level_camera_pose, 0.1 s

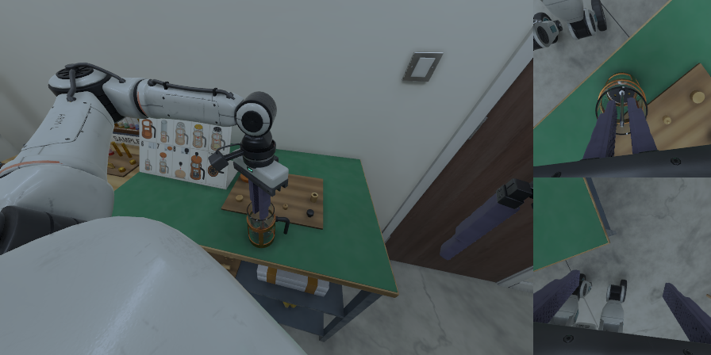R 331 258 90, 0 100 0, 74 0 -67, 128. L -17 372 304, 0 100 0, -68 0 73, 17. Base. Head 42 40. Camera 494, 0 64 77, 100 0 0
R583565273500600500574500433128 L496593326500600500432500573017 B500500500 E500500

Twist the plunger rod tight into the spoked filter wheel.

L496593326500600500407500536017 E499500
